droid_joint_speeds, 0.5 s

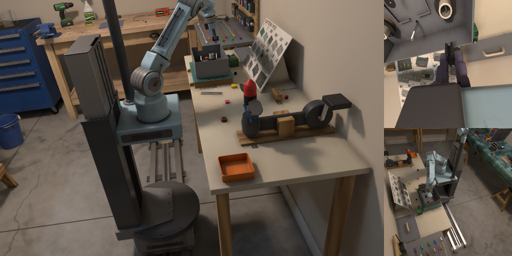R joints -37 45 36 70 -60 83 -124, 437 503 1022, 17 -1 -98, 6 100 0, 11. Torso joints 499. Base. Camera 214 -1300 1539, 1 85 -52, 99 -8 -11

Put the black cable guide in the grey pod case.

[-0.26, -0.01, 0.03, 0.11, 0.00, -0.05, 0.24, 1.00, 0.000, 0.000, 0.000, 0.000]
